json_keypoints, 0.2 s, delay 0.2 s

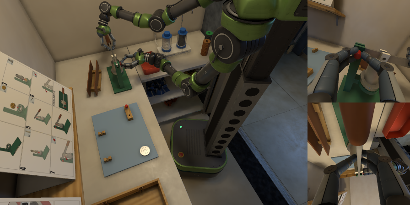R 691 -260 224, -34 41 -85, -86 -49 11, 2, tips 0 -11 144, 12 8 146, -12 8 146. L 585 -123 219, 87 50 1, 49 -85 17, 5, tips 0 12 145, 12 -9 146, -12 -12 146. Base. Camera 293 754 993, 7 -60 -80, -100 -9 -2
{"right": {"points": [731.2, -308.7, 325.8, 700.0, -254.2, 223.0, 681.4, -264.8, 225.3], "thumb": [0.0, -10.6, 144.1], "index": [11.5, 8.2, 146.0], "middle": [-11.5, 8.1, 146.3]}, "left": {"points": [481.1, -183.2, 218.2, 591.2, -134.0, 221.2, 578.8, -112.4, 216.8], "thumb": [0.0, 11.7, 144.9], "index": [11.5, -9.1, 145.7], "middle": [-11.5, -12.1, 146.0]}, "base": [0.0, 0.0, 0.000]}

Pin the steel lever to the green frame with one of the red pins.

{"right": {"points": [731.2, -308.9, 327.0, 699.2, -254.7, 224.3, 682.0, -264.6, 226.4], "thumb": [0.0, 12.7, 131.9], "index": [11.5, -12.6, 135.1], "middle": [-11.5, -14.6, 133.5]}, "left": {"points": [486.3, -181.0, 219.1, 595.1, -129.6, 221.6, 585.3, -112.5, 218.1], "thumb": [0.0, -4.1, 138.0], "index": [11.5, 0.5, 141.9], "middle": [-11.5, 5.8, 138.1]}, "base": [0.0, -0.1, 0.000]}
